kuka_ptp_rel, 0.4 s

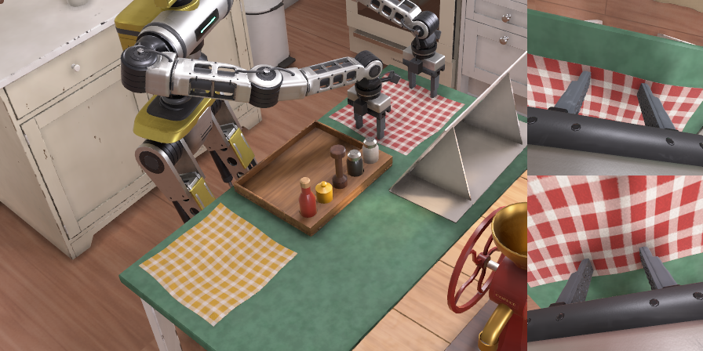R joints 74 -18 -89 34 -104 81 -16, 498 107 13, 0 0 -100, 94 -35 0, 64. L joints 83 33 -105 46 -81 72 -97, 579 326 13, 0 0 -100, 94 -34 0, 64. Torso joints 432. Base. Camera 1083 -1394 1320, -40 63 -67, 89 43 -12

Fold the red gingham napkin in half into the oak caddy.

R: PTP_REL {A1 -0.10, A2 -0.44, A3 0.16, A4 -1.00, A5 0.06, A6 -0.54, A7 -0.56}
R: GRIP(54.1)
L: PTP_REL {A1 0.06, A2 -0.02, A3 -0.10, A4 0.40, A5 -0.16, A6 -0.10, A7 0.55}
L: GRIP(44.8)
